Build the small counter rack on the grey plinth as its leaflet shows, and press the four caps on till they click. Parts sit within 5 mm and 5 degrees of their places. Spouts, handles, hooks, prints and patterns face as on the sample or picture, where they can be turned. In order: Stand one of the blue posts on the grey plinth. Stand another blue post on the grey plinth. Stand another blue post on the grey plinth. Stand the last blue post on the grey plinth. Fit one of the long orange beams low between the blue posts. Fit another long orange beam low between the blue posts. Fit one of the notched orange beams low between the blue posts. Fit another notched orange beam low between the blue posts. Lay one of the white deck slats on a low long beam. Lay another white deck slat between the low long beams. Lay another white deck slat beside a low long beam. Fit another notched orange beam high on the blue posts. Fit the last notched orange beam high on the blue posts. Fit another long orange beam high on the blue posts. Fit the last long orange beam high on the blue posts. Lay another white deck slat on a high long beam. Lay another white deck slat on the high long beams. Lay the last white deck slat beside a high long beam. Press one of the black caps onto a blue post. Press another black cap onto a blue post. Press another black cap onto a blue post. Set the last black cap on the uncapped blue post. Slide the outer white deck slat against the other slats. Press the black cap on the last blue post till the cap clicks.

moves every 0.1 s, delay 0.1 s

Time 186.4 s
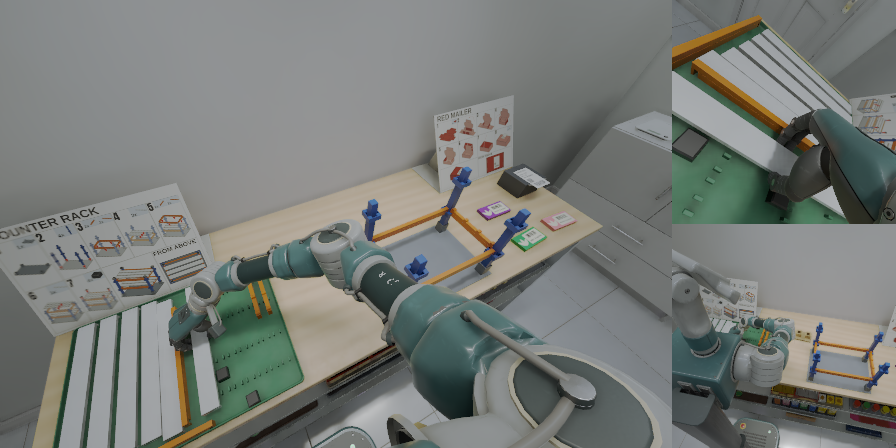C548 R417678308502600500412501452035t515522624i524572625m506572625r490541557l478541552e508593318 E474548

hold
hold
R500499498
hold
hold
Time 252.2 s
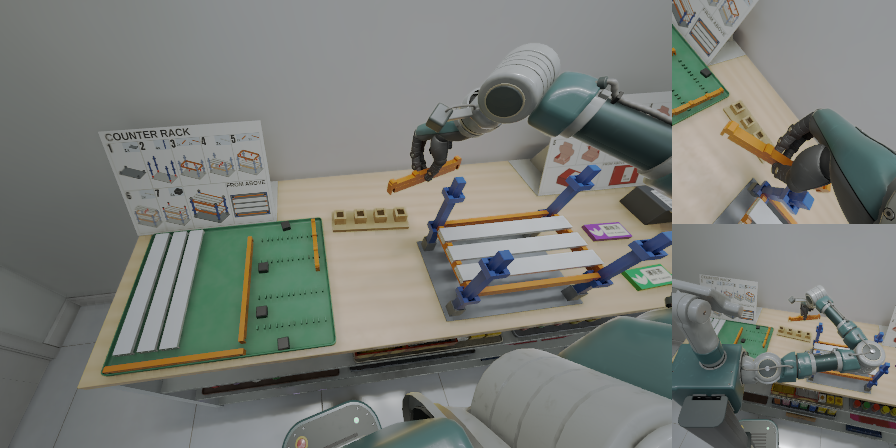C552 R553590354505599489462512592007t515535624i523556625m506557625r490543556l478541551e621551281 E481552

R536499495501519499500
R538499495500520499500
R538499495500520500500
R538499496501520500500e504517481
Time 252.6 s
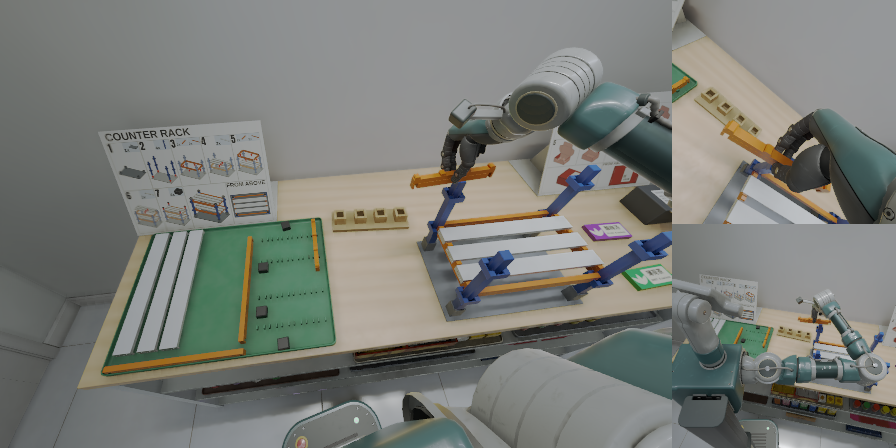C552 R568590353502599489488511599007t515535624i523556625m506557625r490543556l478541551e623557272 E481552

R539499495501520499500
R538499495501520499500
R538500495501520499500
R538499496501520499500
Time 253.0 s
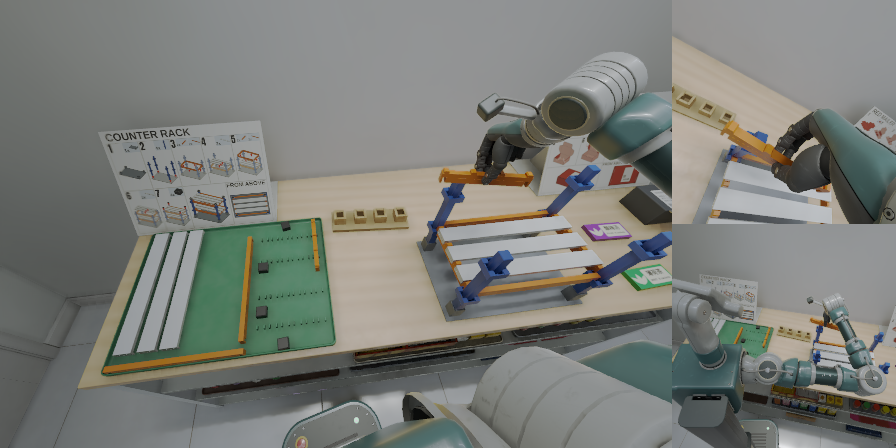C552 R583590352499600490516510598007t515535624i523556625m506557625r490543556l478541551e625562266 E481552

R539498496501520499500
R539498495501521499500e501508489
R538499495501520499500e500509491
R538499495501520500500t502519493i498487495m500492496e500507492
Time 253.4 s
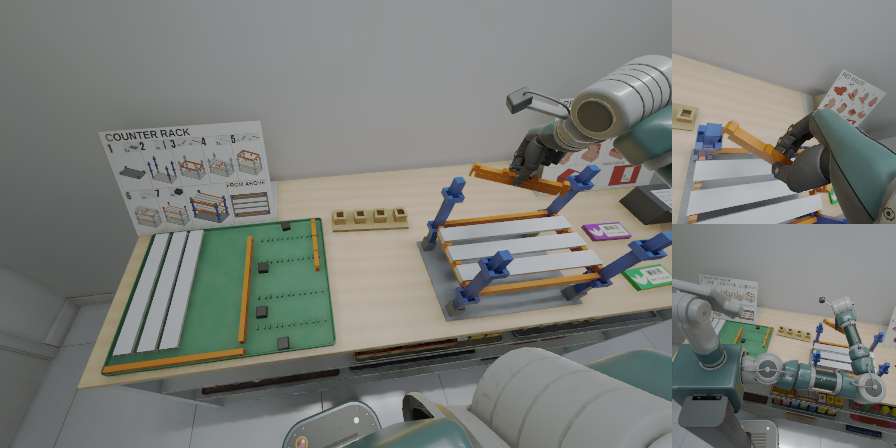C552 R599590350498600492544508590007t515535624i523556625m506557625r490543556l478541551e625565261 E481552

R538499496501520499500e500504494
R538499495500520499500e500502497
R538498496500520499500e500501499
R538499496501520499500
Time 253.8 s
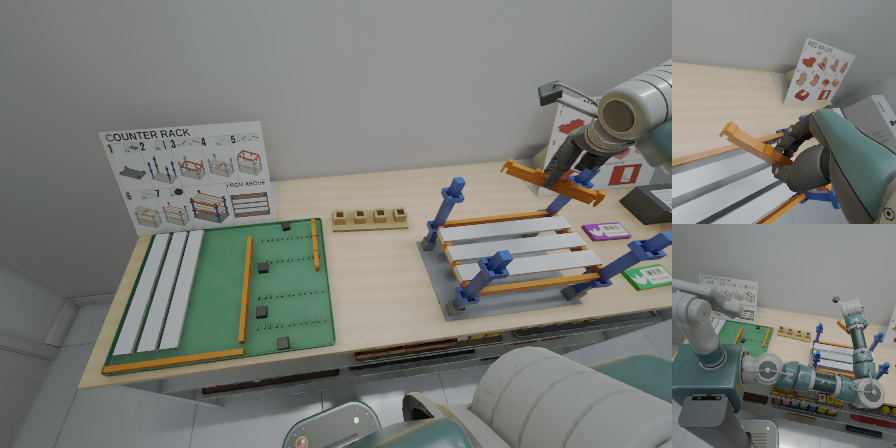C552 R615590349496600493567507574007t514535624i523556625m507557625r490543556l478541551e625567260 E481552

R538499496501520499500
R538499495501520499500
R537498495500520499500
R537499495500521498500
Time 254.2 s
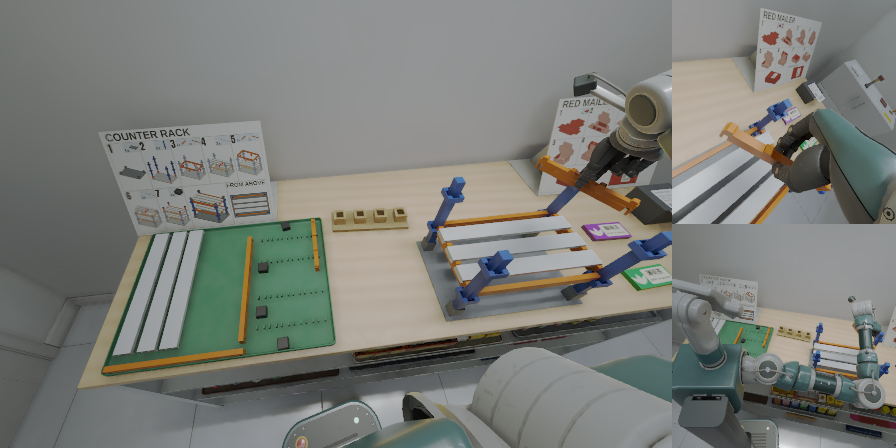C552 R629590348496600495583506555007t514535624i523556625m507557625r490543556l478541551e625566259 E481552

R538499496500521498500e499498509
R538499496500520499500e499497509
R537498496500519499500
R532499496500517498500
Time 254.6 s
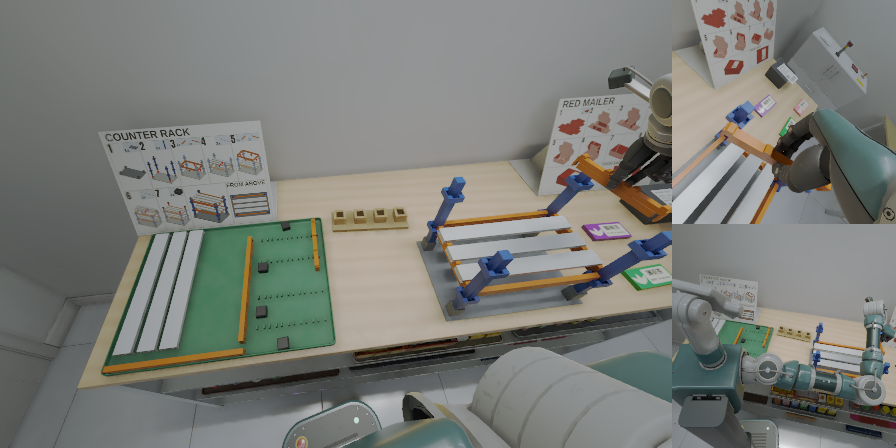C552 R645590347496600496596505529007t514535624i523556625m507557625r490543556l478541551e625565262 E481552

R525500496500514499500
R515504497500509499500
R507508498500505499500
R502506499
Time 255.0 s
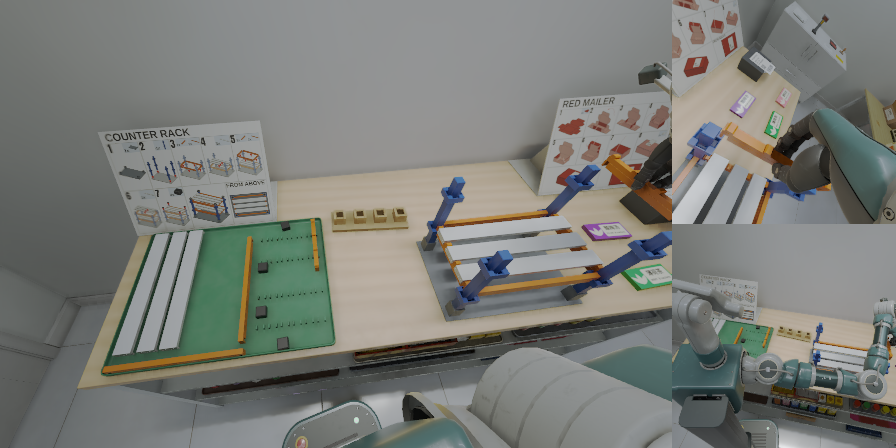C552 R657591346497600496600503508007t514535624i523556625m507557625r490543556l478541551e624562265 E481552

hold
hold
R499499498
hold
R498500499499499501500
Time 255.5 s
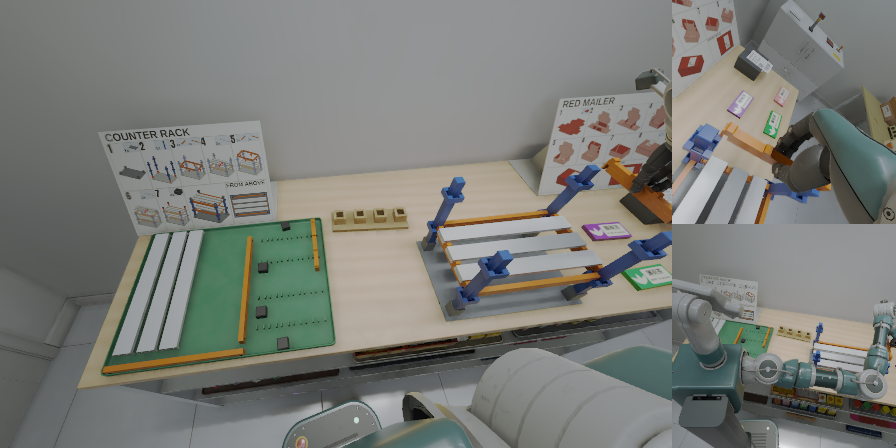C552 R657593346498600497600503507007t514535624i523556625m507557625r490543556l478541551e624562265 E481552

R497500501497498502500
R497503501496498502500
R498506501497499500500
R499507500
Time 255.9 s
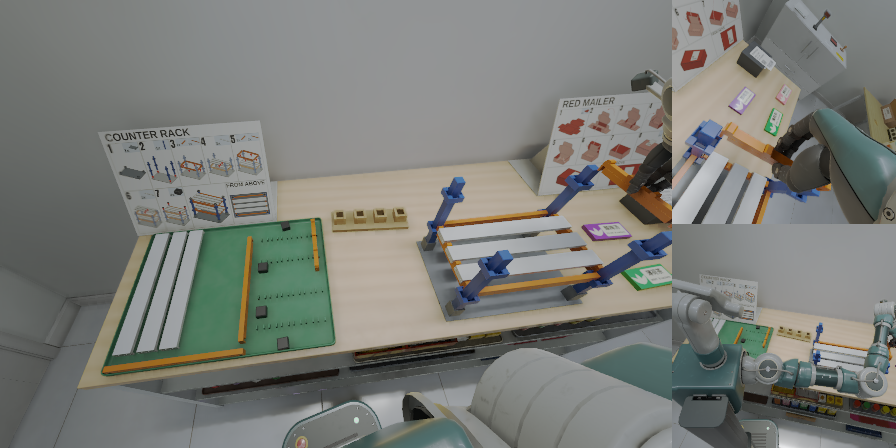C552 R657594347496600492599505509007t514535624i523556625m507557625r490543556l478541551e624561266 E481552

R499506500
R499506500502500501500
R499507499503500501500
R499509497504500501500
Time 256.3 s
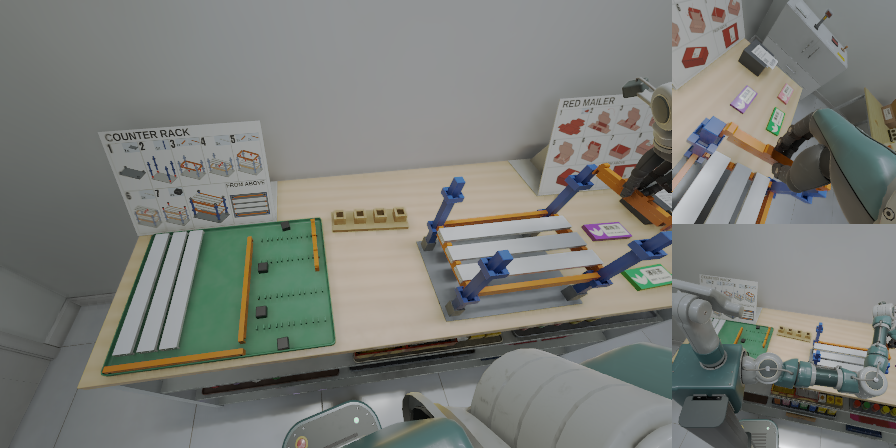C552 R657598347495600494599505509007t514535624i523556625m507557625r490543556l478541551e624561266 E481552

R499510496504500500500
R499511497503500500500
R499512497502500500500e500506496
R499511498e500504499
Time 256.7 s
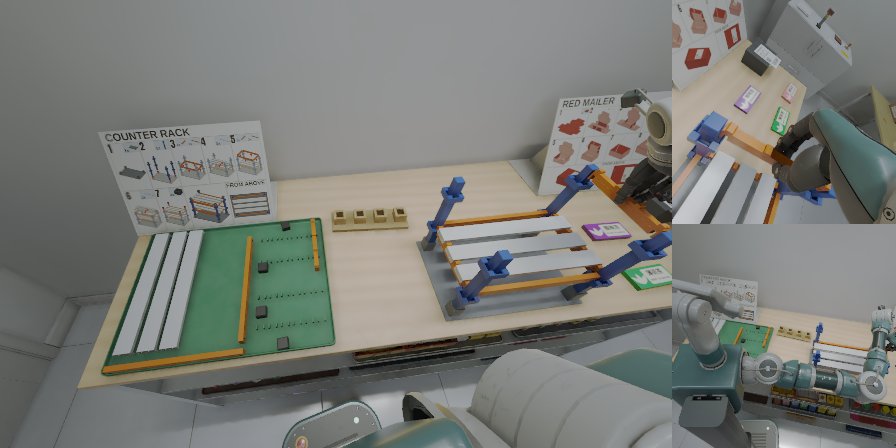C552 R657603347495600498599505510007t514535624i523556625m507557625r490543556l478541551e625563263 E481552

R499510499501500500500e500502500
R499509499e500500501
R499508499e500500501
R499506499e500500502
